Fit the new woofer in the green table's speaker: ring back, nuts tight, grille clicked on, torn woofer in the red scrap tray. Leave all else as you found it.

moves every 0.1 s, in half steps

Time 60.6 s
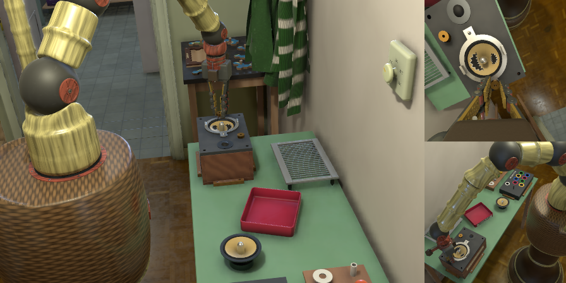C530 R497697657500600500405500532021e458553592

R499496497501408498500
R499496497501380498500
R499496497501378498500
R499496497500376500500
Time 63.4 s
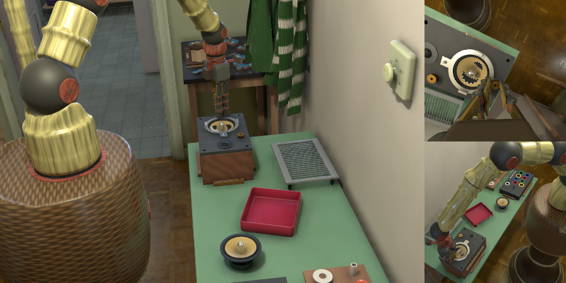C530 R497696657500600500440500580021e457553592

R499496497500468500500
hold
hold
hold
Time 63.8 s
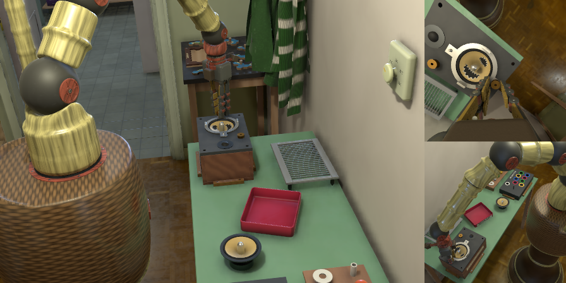C530 R498696656500600500430500571030e457553592

hold
hold
hold
R497496498500546500500
R497496498500592500500
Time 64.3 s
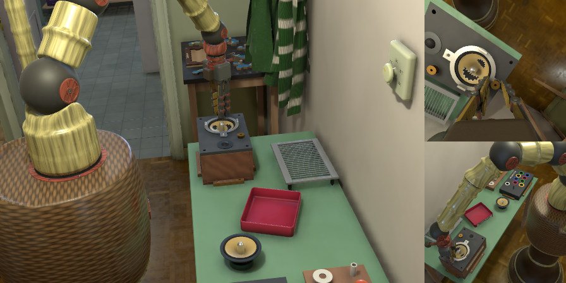C530 R497696657500600500444500583031e457553592

R498496499500620500500
R499496497500620500500
R499496497500622500500
R498496496500622500500
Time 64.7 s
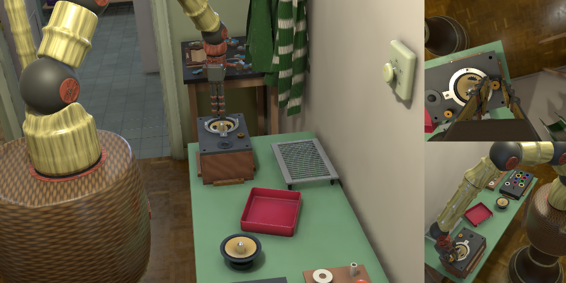C530 R497696657500600500524500597031e457553592

R497496498500622500500
R497496498500620500500
R499496497500620500500
R499496497500620500500
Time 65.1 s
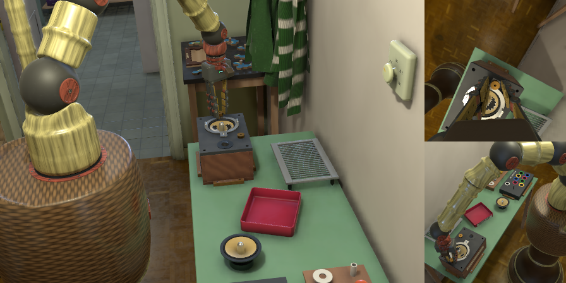C530 R497696657500600500588500548031e457553592

R499496497500622500500
R498496499500622500500
R498496499500622500500
R498496496500620500500
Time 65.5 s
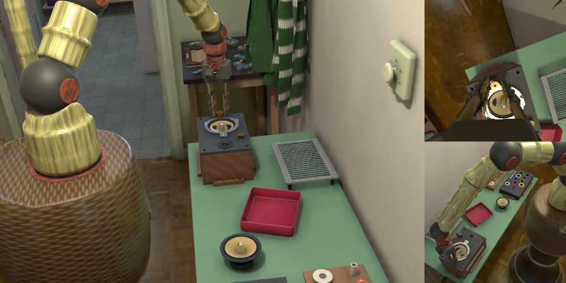C530 R497696657500600500594500466031e457553592

R498496496500620500500
R498496496500622500500
R498494499500622500500
R499496497500622500500
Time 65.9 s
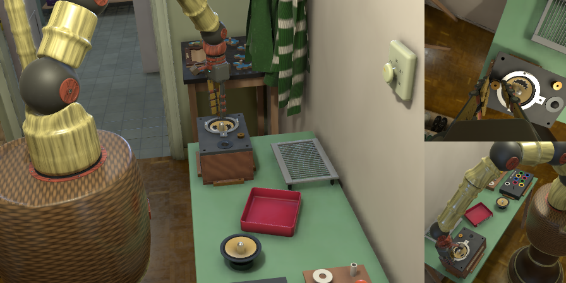C530 R497696657500600500538500408031e457553592

R499496497500620500500
R498496496500620500500
R497496498500622500500
R497496498500622500500
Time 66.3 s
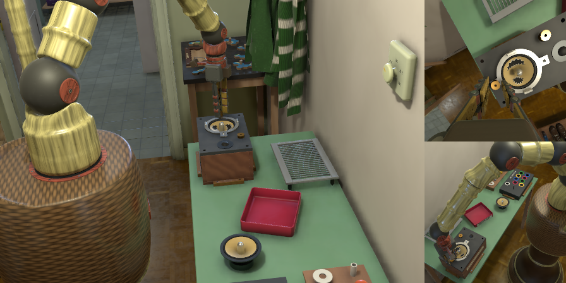C530 R497696657500600500457500410031e457553592

R498496496500622500500
R499496497501620498500
R499496497501620498500
R497496498500622500469
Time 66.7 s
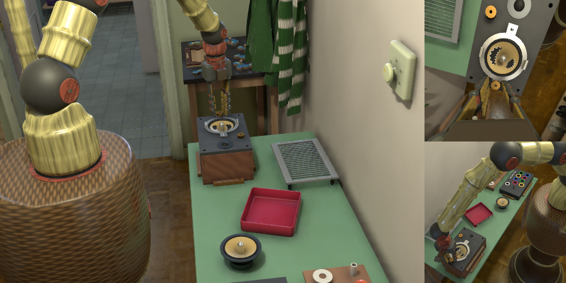C530 R497696657500600500404500471031e457553592

R497496498502622501500
R499496497500614500500
R499496497500574500500
R498494499500532500500
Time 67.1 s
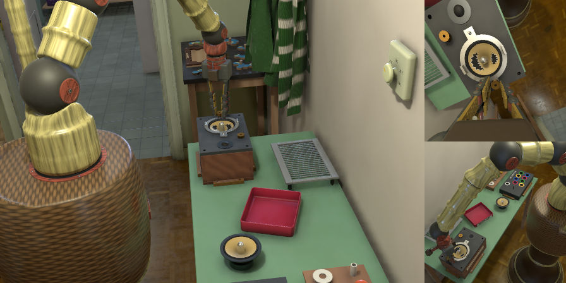C530 R497696657499600500406500534023e457553592

R497496498
hold
hold
hold
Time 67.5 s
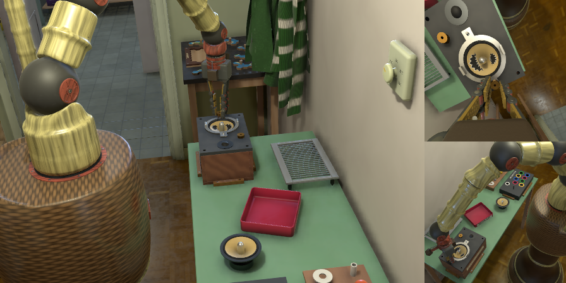C530 R497696657500600500406500535021e457553592

hold
R499496497501454498500
R499496497501406498500
R499496497501380498500
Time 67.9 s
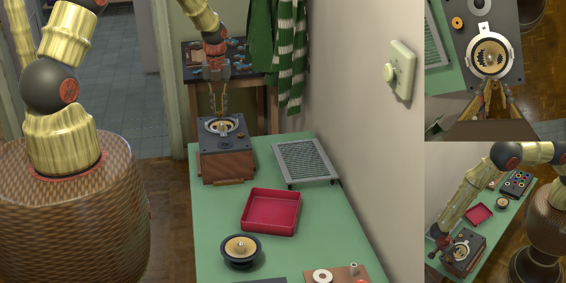C530 R497696657500600500400500496021e457553592

R499496497501378498500
R499496497501378498500
R501496498501378498500
R501496498500378500500
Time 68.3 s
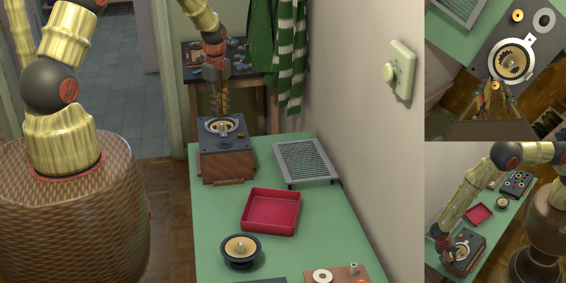C530 R497696656500600500436500423021e457553592

R501496498500378500500
R501496498503378499500
R501496498502378501500
R500496500500378500500
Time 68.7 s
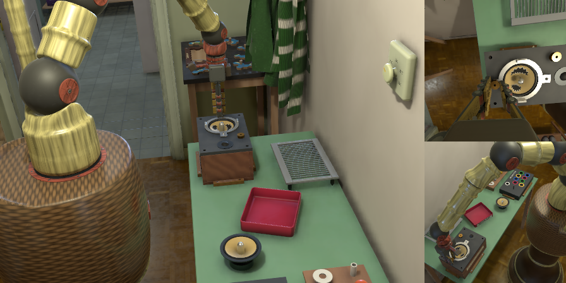C530 R497696656499600500514500401021e457554592

R500496500501378498500
R500496500501378498500
R500496500501378498500
R498496499501376498500
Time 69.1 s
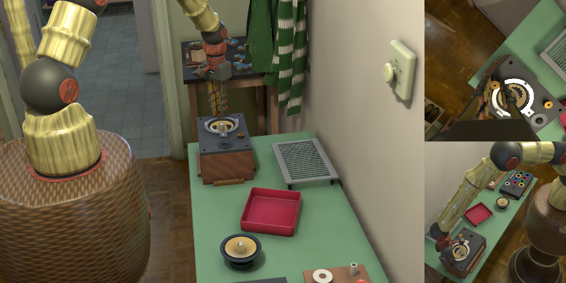C530 R497696656500600500583500444021e457554592

R498496499502376501500
R498496499502378501500
R498496499502380501500
R498496499502380501500
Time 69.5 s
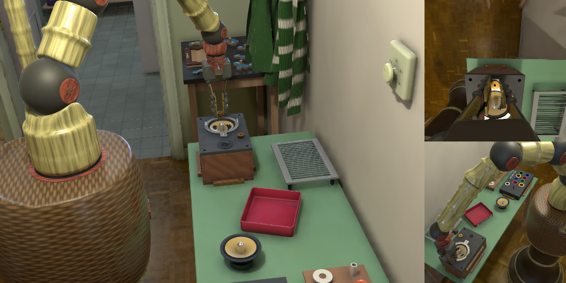C530 R497696656500600500597500524021e457554592

R498496499502378501500
R497496498502378501500
R497496498500378500500
R497496498500380500500
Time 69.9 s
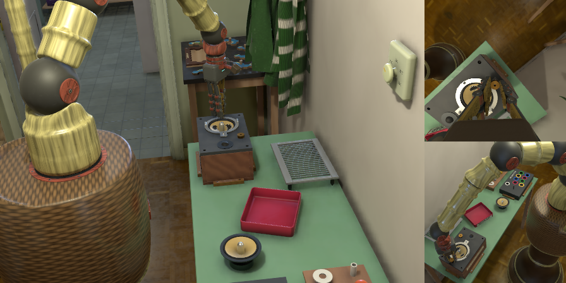C530 R497696657500600500547500588021e457553591

R497496498500378500500
R498496496500378500500
R498496496500378500511
R498496496500380500500
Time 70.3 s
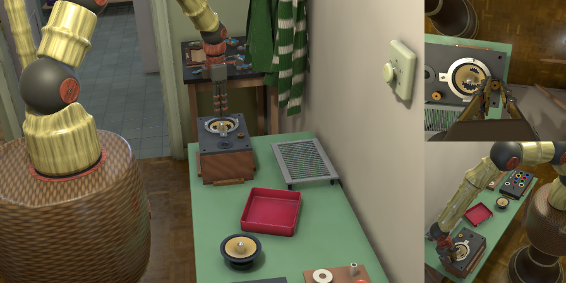C530 R497696657500600500466500594021e457553591

R498496496500386500500
R499496497500424500500
R499494497
hold
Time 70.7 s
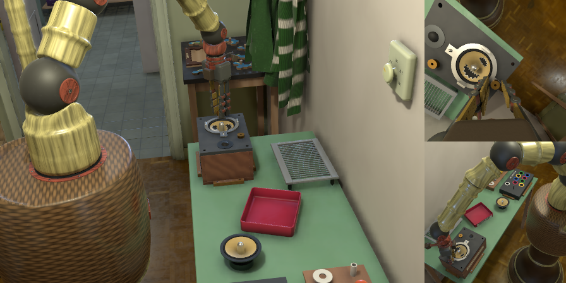C530 R497696657500600500429500571032e457553591

hold
hold
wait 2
R499498497500546500500
R499498497500592500500
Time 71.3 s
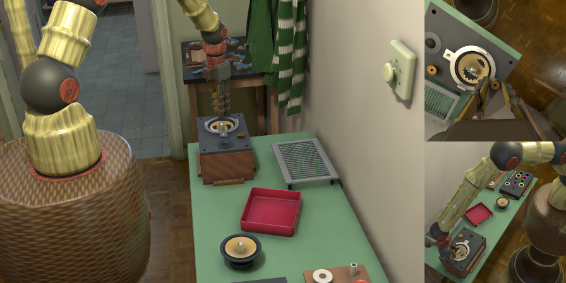C530 R497696657500600500444500583032e457553591

R499496497500620500500
R498494499500620500500
R497494498500620500500
R497496498500622500500
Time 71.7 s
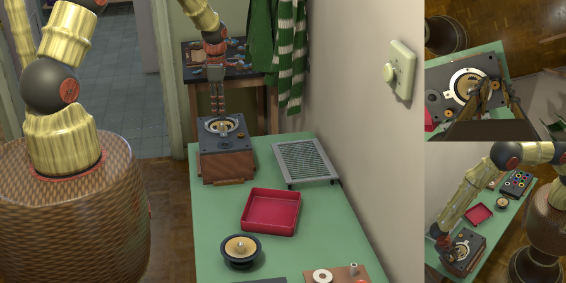C530 R497696657500600500524500597032e457553591

R499496497500622500500
R499496497500622500500
R499496497500620500500
R497496498500620500500
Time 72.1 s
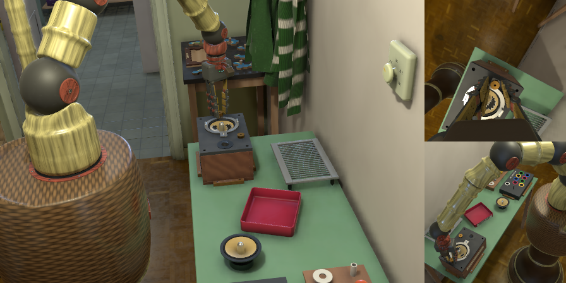C530 R497696657500600500588500548032e457553591

R497496498500620500500
R497496498500622500500
R499496497500622500500
R499496497500622500500
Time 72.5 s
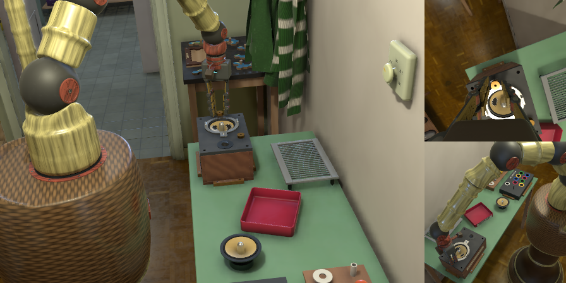C530 R497696657500600500594500467032e457553591

R499496497500620500500
R498496496500620500500
R498496496500620500500
R497496498500622500500
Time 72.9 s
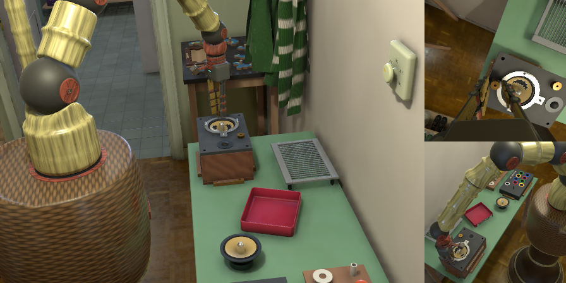C530 R497696657500600500539500408032e457553591

R498496499500622500500
R498496499500622500500
R499496497500620500500
R498496496500620500500
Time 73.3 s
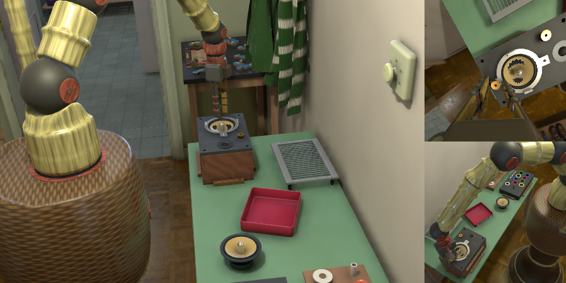C530 R497696657500600500458500409032e457553591

R498496496500622500500
R498496496500622500500
R498496499500622500500
R498496499500620500468
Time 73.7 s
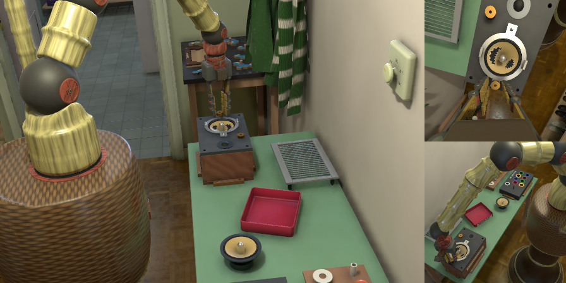C530 R497696657500600500404500471032e457554591

R498496499500620500500
R499496497501614498500
R499496497501576498500
hold
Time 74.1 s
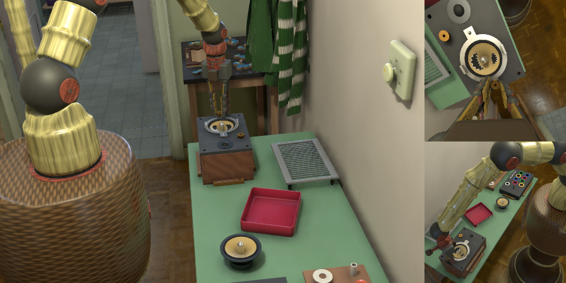C530 R497696657500600500406500534022e457553591

hold
hold
R499494497500500500500
hold
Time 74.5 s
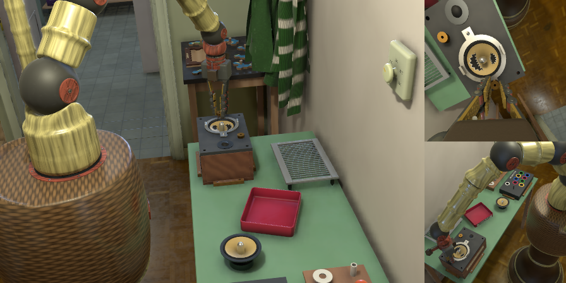C530 R497696657500600500406500534021e457554591

hold
R499494497500452500500
R499494497500406500500
R499494497500380500500
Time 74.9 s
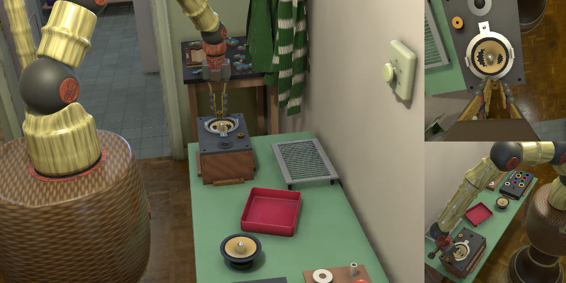C530 R497696657500600500400500496021e457554591

R499494497500378500500
R499494497500378500500
R501494498500376500500
R501494498500376500500
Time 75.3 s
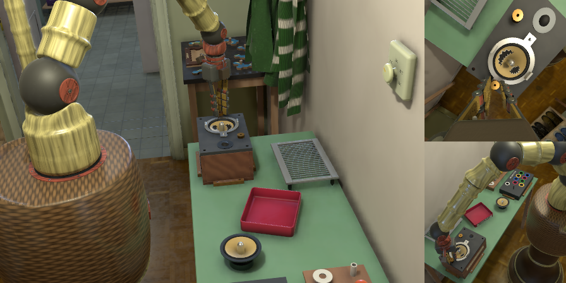C530 R497696656500600500436500423021e457554591

R501494498500376500500
R501494498500378500500
R501494498500378500500
R501494498500376500500
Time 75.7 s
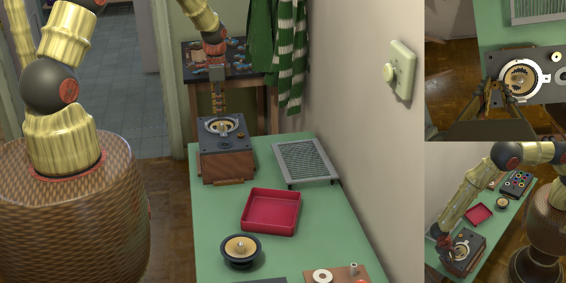C530 R497696656500600500514500401021e457554591

R500494500500376500500
R500494500500376500500
R500494500500378500500
R500494500502378501500
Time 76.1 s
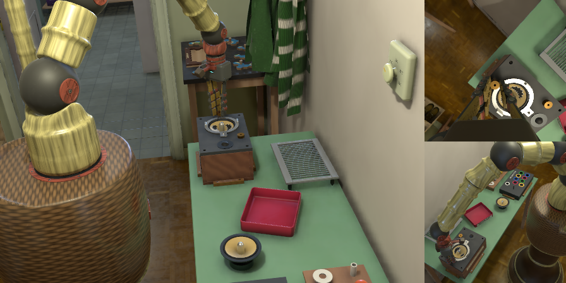C530 R497696656500600500583500444021e457554591

R500494500502378501500
R498494499500376500500
R498494499502376501500
R497494501502378501500
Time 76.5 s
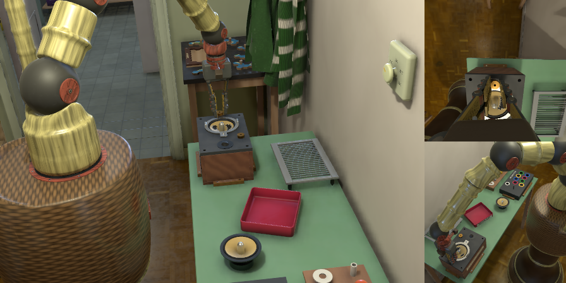C530 R497696656500600500597500524021e457554591

R498494499500378500500
R498494499500378500500
R497494498502378501500
R497494498500380500500
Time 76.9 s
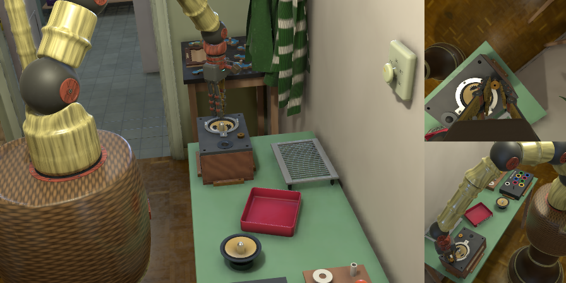C530 R497696657500600500547500588021e457553591

R497494498500380500500
R497494498500378500500
R498494496500378500511
R498494496500378500500
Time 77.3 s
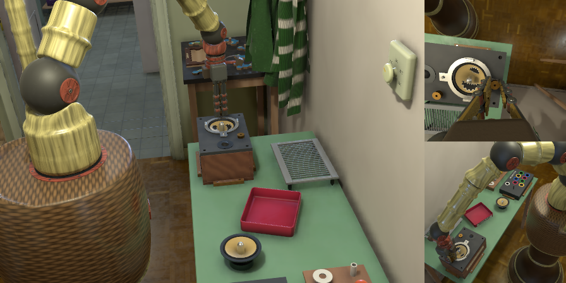C530 R497696657500600500466500594021e457553591

R498494496500386500500
R498494496500426500500
R499496497500468500500
R499498497
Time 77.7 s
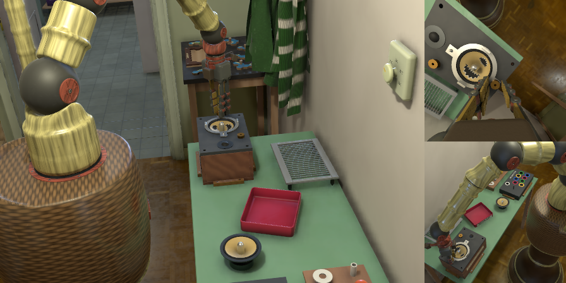C530 R497696657500600500429500570032e457553591

hold
hold
hold
hold
R497496498500548500500
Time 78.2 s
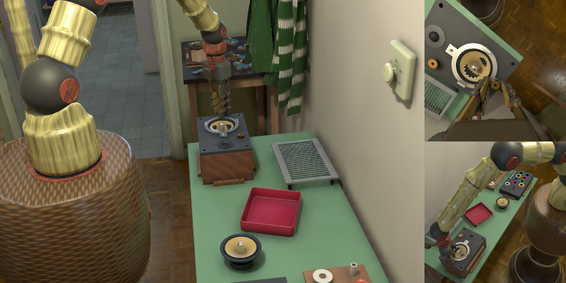C530 R497696657500600500430500572032e457553591

R497496498500594500500
R497496498500620500500
R499496497500620500500
R499496497500620500500
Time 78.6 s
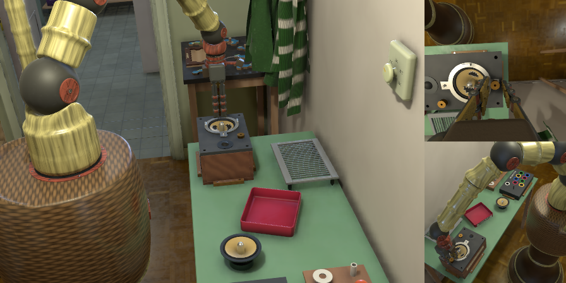C530 R497696657500600500503500600032e457553591

R499496497500622500500
R499496497501622498500
R499496497501622498500
R497496498500620500500
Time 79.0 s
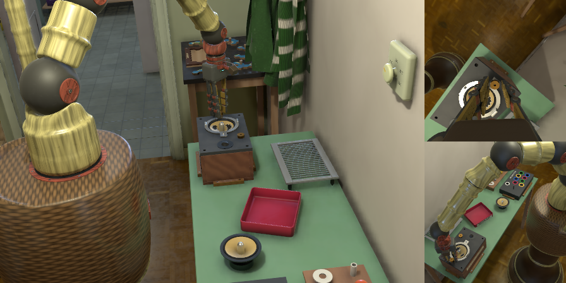C530 R497696657500600500576499565032e457553591

R497496498500620500500
R497496498500620500500
R499496497500622500500
R499496497500622500500
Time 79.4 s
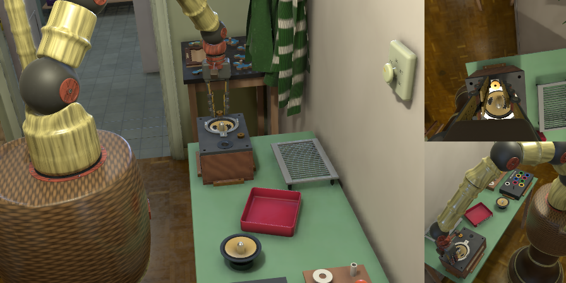C530 R497696657500600500599500487032e457553591

R499496497500622500500
R498496496500620500500
R498496496500620500500
R498496496500622500500
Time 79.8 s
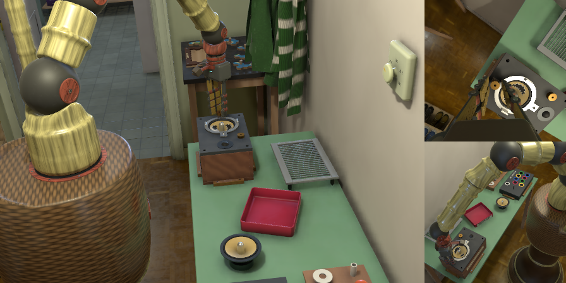C530 R497696656500600500557500418032e457554591

R498496499500622500500
R498496499501622498500
R498496499501620498500
R498494496500620500500
